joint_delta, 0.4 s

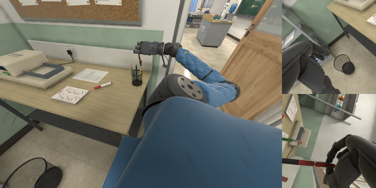R joints 124 144 -91 115 -39 37 54, 316 -655 250, 81 -55 -20, 58 76 28, 0, tips 17 35 107, 25 54 108, 6 45 63, -13 42 57. L joints 123 9 -84 102 -104 97 -88, 495 -46 238, 0 0 -100, -100 0 0, 96, tips 17 13 122, 29 -106 123, 6 -107 125, -18 -107 121. Torso joints 237. Camera 128 -82 443, 20 -71 -68, -96 -28 0

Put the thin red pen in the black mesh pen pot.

R502515474517493454506500t502507497i500494497m500500500r500499501
